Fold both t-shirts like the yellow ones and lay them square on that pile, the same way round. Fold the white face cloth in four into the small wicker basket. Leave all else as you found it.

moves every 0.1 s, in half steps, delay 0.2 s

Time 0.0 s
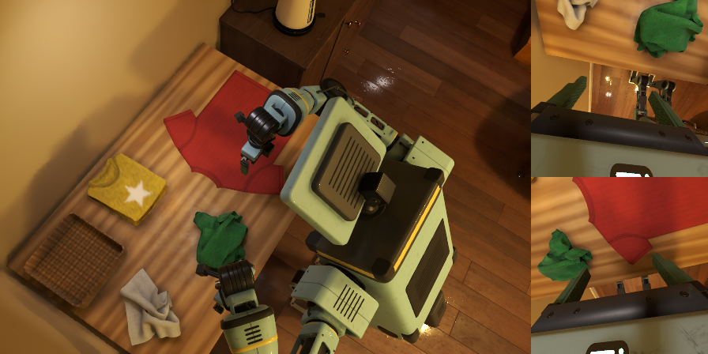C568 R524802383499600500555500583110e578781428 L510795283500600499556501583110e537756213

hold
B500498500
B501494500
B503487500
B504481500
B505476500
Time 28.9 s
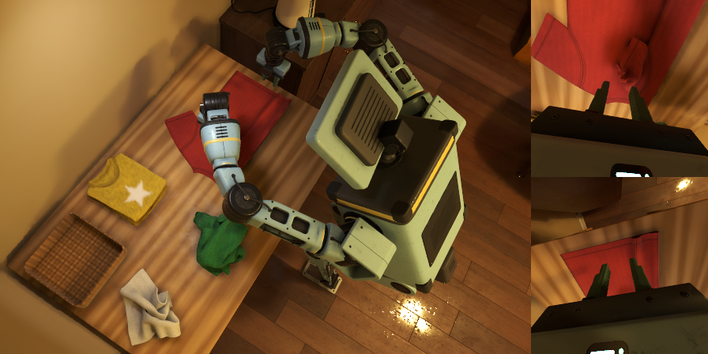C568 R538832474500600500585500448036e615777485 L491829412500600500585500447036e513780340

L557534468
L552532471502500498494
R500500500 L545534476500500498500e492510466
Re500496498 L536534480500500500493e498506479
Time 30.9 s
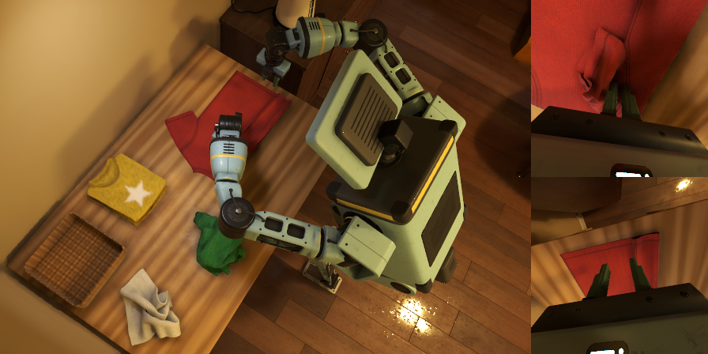C568 R538832474500600500585500448036e615776485 L501852408500600500585500448009e510790332

L463500525
L465500524
L470502521
L472502519
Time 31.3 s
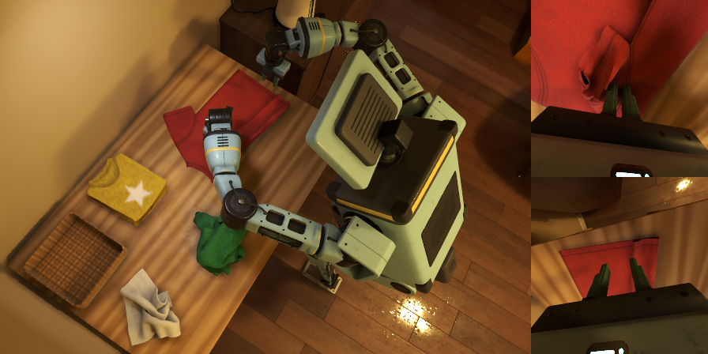C568 R538832474500600500585500448036e615776485 L493852413500600500585500448009e512791340

L477500516
L481500513500500500507
L486494510
L488486508500500500507
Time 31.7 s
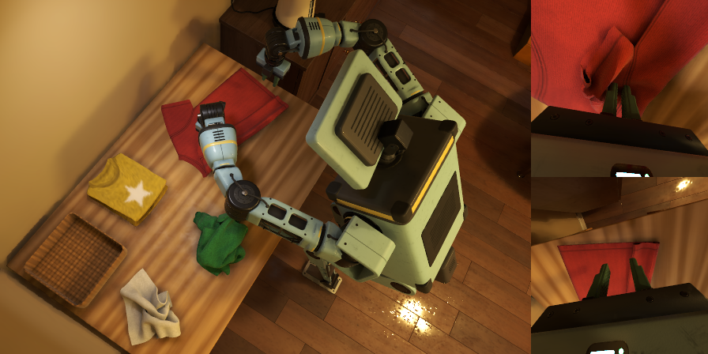C568 R538832474500600500585500448036e615776485 L487852417500600500585500448009e514793346

L488474508
L491466506500500502506
L491456504
L493450505500500500507
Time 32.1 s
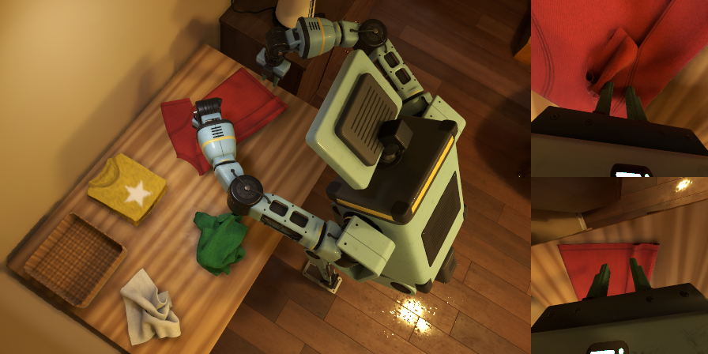C568 R538832474500600500585500448036e615776485 L484849419501600500585500447023e516792350

L495444503e508470510
L496450501e509468508
L498468500
L500488500
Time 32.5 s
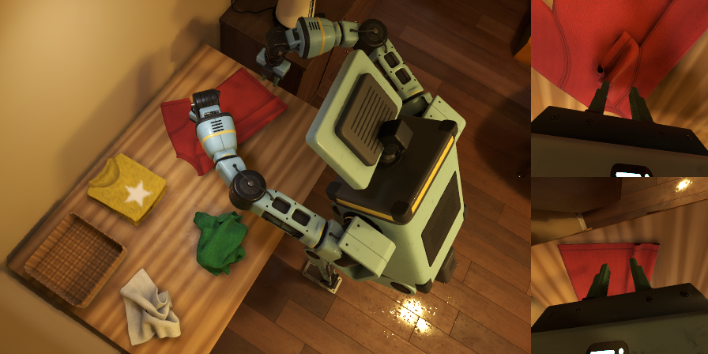C568 R538832474500600500585500448036e615776485 L483839420500600500585500447036e517787352

hold
R500500500
R498502498500502500503 L496502497500502500503
R490516490500508500500 L479514480500508500500
